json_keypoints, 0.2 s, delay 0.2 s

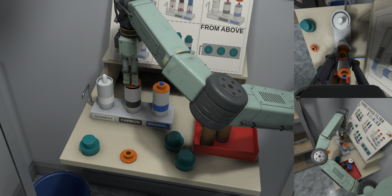R 745 39 169, 0 0 -100, 13 -99 0, 25. Base. Camera 398 799 791, 28 -71 -65, -93 -38 1
{"arm": {"points": [745.7, 38.7, 288.9, 742.2, 60.9, 168.9, 748.1, 16.4, 168.9]}, "base": [0.0, 0.0, 0.000]}

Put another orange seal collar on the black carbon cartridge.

{"arm": {"points": [745.8, 38.6, 281.1, 742.5, 59.3, 161.1, 748.0, 17.7, 161.1]}, "base": [-0.2, 0.0, 0.000]}
